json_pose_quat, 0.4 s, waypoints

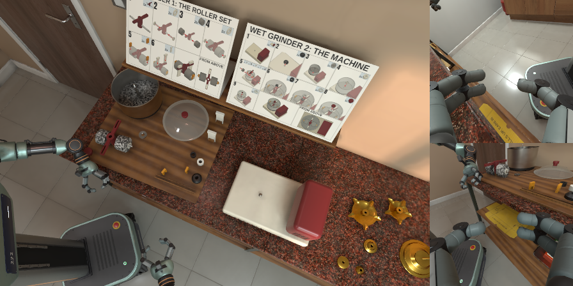R 452 -132 97, -8 95 -29, 100 9 0, 42, tips 0 -30 130, 12 29 131, -12 29 131. L 261 190 23, 15 -86 -49, -92 6 -38, 42, tips 0 30 130, 12 -29 131, -12 -29 131. Base. Camera 666 -265 1300, 13 36 -92, 94 -34 0
{"right": {"position": [0.452, -0.132, 0.097], "rotation": [0.440, -0.543, -0.591, -0.403], "gripper": 0.042, "thumb": [0.000, -0.030, 0.130], "index": [0.012, 0.029, 0.131], "middle": [-0.012, 0.029, 0.131]}, "left": {"position": [0.261, 0.190, 0.023], "rotation": [0.232, 0.520, -0.689, 0.448], "gripper": 0.042, "thumb": [0.000, 0.030, 0.130], "index": [0.012, -0.029, 0.131], "middle": [-0.012, -0.029, 0.131]}, "base": [0.000, 0.000, 0.000]}

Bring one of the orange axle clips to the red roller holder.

{"right": {"position": [0.452, -0.133, 0.097], "rotation": [0.440, -0.542, -0.591, -0.403]}, "left": {"position": [0.335, 0.166, 0.031], "rotation": [0.068, 0.478, -0.805, 0.344], "gripper": 0.043, "thumb": [0.000, 0.031, 0.130], "index": [0.012, -0.030, 0.131]}}
